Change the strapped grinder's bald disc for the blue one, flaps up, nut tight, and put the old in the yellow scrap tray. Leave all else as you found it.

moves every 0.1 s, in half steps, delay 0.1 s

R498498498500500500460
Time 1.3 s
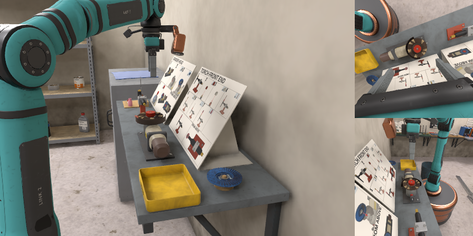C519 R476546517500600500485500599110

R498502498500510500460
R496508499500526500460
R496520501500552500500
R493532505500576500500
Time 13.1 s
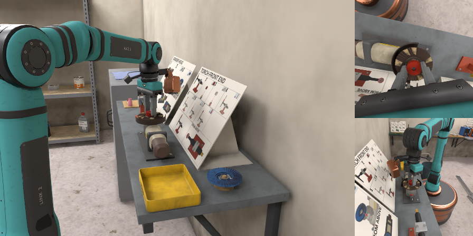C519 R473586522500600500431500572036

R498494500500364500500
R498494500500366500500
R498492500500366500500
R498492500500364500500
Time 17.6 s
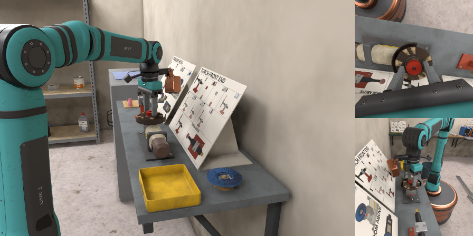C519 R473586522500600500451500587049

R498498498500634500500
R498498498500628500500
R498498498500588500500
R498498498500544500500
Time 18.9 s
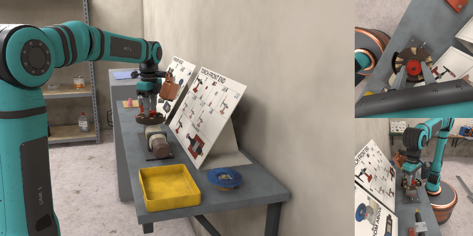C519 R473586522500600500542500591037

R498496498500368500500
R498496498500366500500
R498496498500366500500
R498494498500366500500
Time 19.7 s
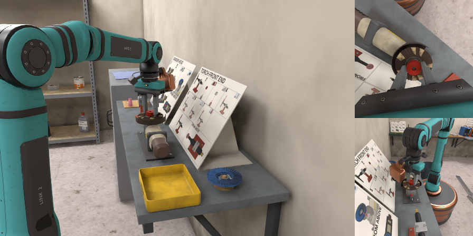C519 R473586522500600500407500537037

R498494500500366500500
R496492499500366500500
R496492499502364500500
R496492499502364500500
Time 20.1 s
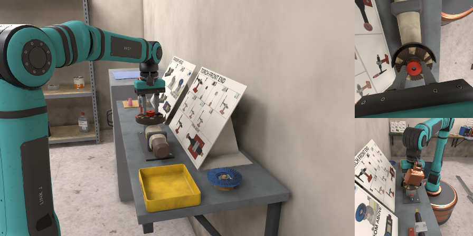C519 R473586522500600499410500456037

R497492497500364500500
R497492497500364500500
R497492497500366500500
R497492497500366502500
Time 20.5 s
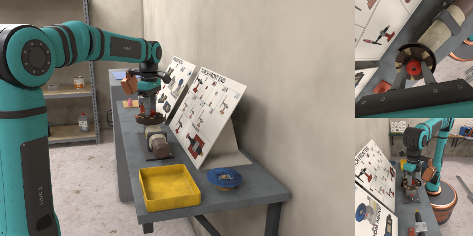C519 R473586522501600500473500404037

R497490497500366502500
R497490497500364500500
R497490497500372500500
R497490497500410500500
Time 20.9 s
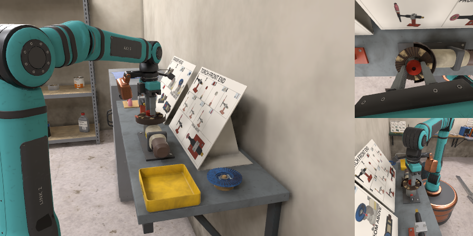C519 R473586522500600500553500415037

hold
hold
hold
hold
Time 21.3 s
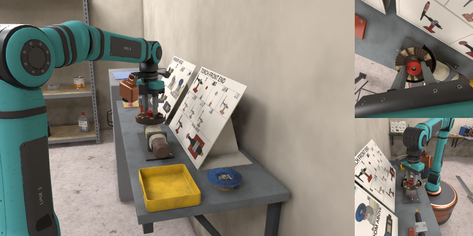C519 R473586522500600500582500442037

R497490497500500500515
R497490497500500500512
hold
hold
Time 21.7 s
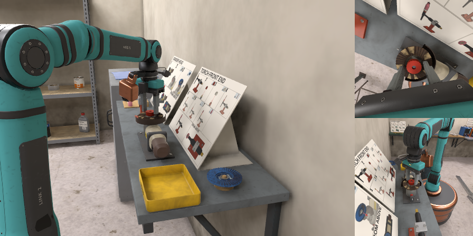C519 R473584522500600501582500443049

R500500500500508500500
R498500498500548500500
R498498498500592500500
R498498498500622500500
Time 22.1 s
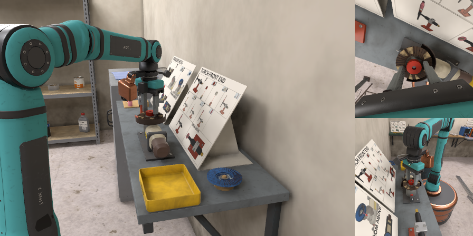C519 R473585522500600500572500430049

R498498498500632500500
R498498498500634500500
R498498498500636500500
R498498498502636500500
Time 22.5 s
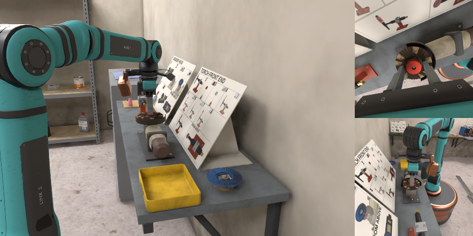C519 R473585522500600499499499400049

R498498498502636500500
R498498498502634500500
R498498498500634500500
R498498498500634498500
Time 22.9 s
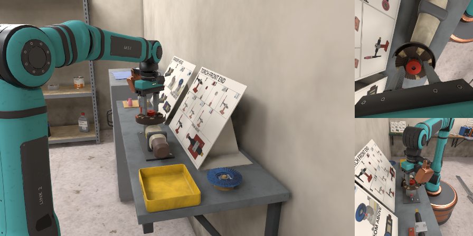C519 R473585522500600500425499434049

R498498498500634498500
R498498498500634498500
R498498498500636500500
R498498498500636500500
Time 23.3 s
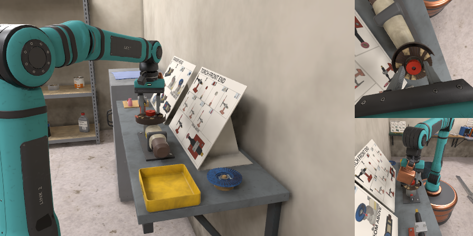C519 R473585522500600500401500511049

R498498498500636500500
R497498497500634498500
R497498497500634498500
R498498500500634498500
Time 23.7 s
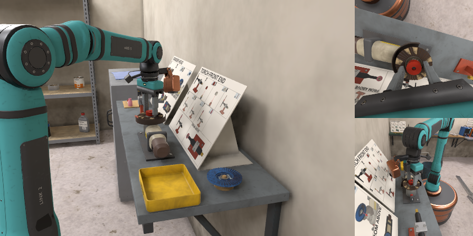C519 R473585522500600500442500582049

R498498500500634500500
R498498500500636500500
R498498498500628500500
R498498498500588500500
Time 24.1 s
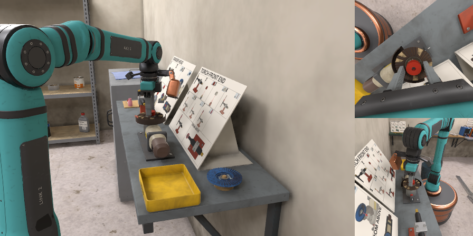C519 R473585522500600500522500598049

R498498498500544500500
hold
R498498498500502500460
R498498498500500500460
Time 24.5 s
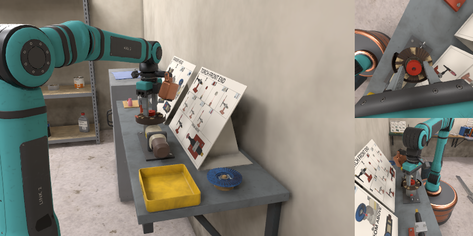C519 R473586522500600500549500587047

R498498498500498500463
hold
R498498498500492500500
R498496498500454500500
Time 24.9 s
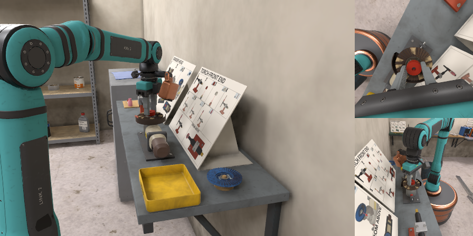C519 R473586522500600500549500587037

R498496498500410500500
R498496498500378500500
R498496498500368500500
R498496498500366500500
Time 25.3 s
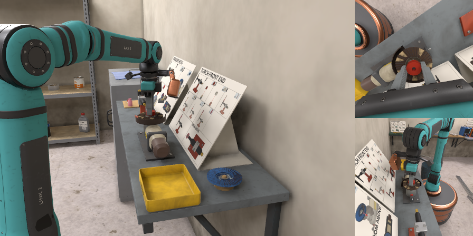C519 R473586522500600500496500600037

R498496498500364500500
R498494498500364500500
R498494500500364500500
R498494500500366500500
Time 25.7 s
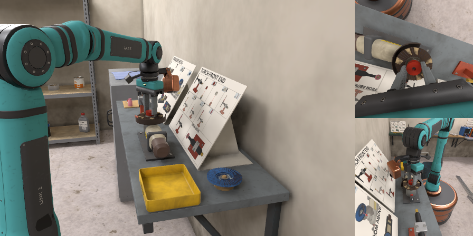C519 R473585522500600499423500564037

R498494500502366500500
R498494500502366500500
R498494500502364500500
R498494500502364500500
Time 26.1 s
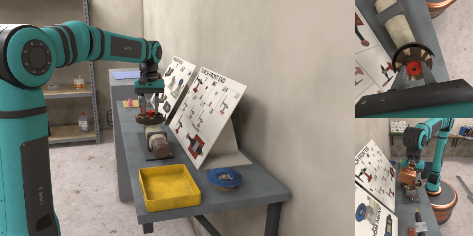C519 R473585522500600499401500486037

R496492499502364500500
R496492499500364502500
R496492499500366502500
R496492499500366502500
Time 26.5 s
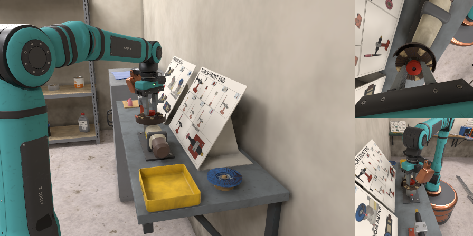C519 R473585522501600499444500417037

R496492499500366502500
R496492499500364502500
R497492497500364502500
R497490497500364500500
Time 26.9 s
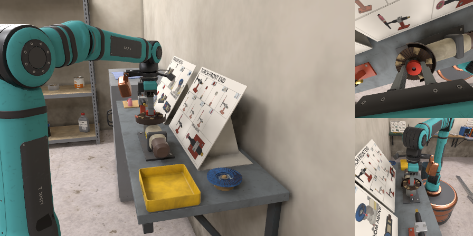C519 R474585522500600500524500403037

R497490497500372500500
R497490497500412500500
R497490497500456500500
hold
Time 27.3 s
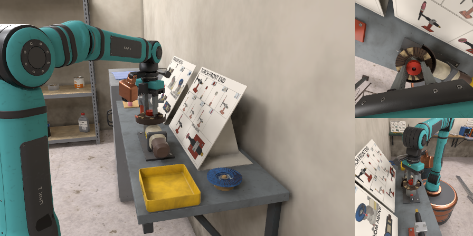C519 R473585522500600500580500440037

hold
hold
R497490497500500500515
R497490497500500500512
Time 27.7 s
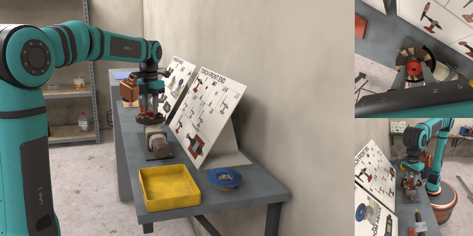C519 R473585522500600500582500443037

R497492497
hold
R498500498500510500500
R498498498500548500500
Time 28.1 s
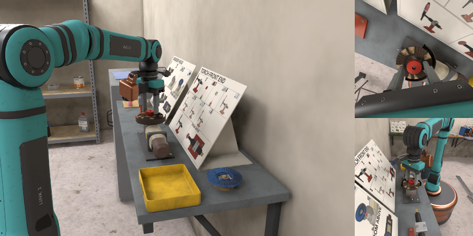C519 R473584522500600500582500443049

R498498498500592500500
R498498498500622500500
R498498498500632500500
R498498498500634500500
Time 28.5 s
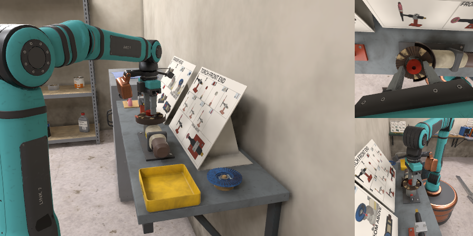C519 R473585522500600500539500408049

R498498498500634500500
R498498498502636500500
R498498498502636500500
R498498498502636498500
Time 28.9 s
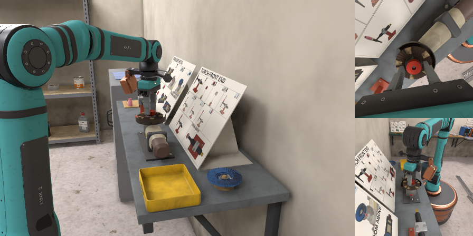C519 R473585522500600499458499409049

R498498498500634500500
R498498498500634500500
R498498498500634500500
R498498498500634498500
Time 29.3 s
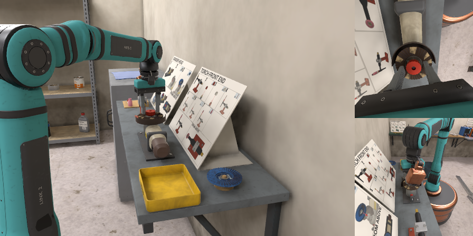C519 R473585522499600499405499470049

R498498498500634498500
R498498498500636498500
R498498498500636500500
R497498497500636500500
